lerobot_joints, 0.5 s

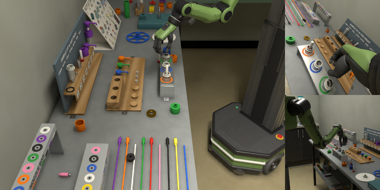R joints 25 4 90 -76 5, 618 -190 159, 2 -1 -100, 100 -10 2, 21, tips 15 29 124, 24 64 125, 6 64 125, -10 40 66. Torso joints 815. Base. Camera 1364 784 857, -42 -66 -62, -83 55 -3
{"j1.pos": 24.6, "j2.pos": 3.7, "j3.pos": 89.7, "j4.pos": -76.3, "j5.pos": 5.1, "grip.pos": 22, "thumb_x.pos": 14.7, "thumb_y.pos": 28.7, "thumb_z.pos": 124.2, "index_x.pos": 24.0, "index_y.pos": 64.4, "index_z.pos": 125.1, "middle_x.pos": 6.0, "middle_y.pos": 64.4, "middle_z.pos": 125.5, "ring_x.pos": -9.9, "ring_y.pos": 40.5, "ring_z.pos": 66.1, "t1.pos": 814.8, "forward.pos": 0.0, "left.pos": 0.0, "turn_left.pos": 0.0}

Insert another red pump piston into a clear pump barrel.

{"j1.pos": 15.3, "j2.pos": 15.3, "j3.pos": 94.5, "j4.pos": -75.6, "j5.pos": 24.7, "grip.pos": 22, "thumb_x.pos": 14.8, "thumb_y.pos": 28.6, "thumb_z.pos": 124.2, "index_x.pos": 23.2, "index_y.pos": 64.3, "index_z.pos": 125.1, "middle_x.pos": 5.9, "middle_y.pos": 64.0, "middle_z.pos": 125.5, "ring_x.pos": -9.9, "ring_y.pos": 40.4, "ring_z.pos": 65.7, "t1.pos": 814.8, "forward.pos": -0.1, "left.pos": 0.0, "turn_left.pos": 0.0}
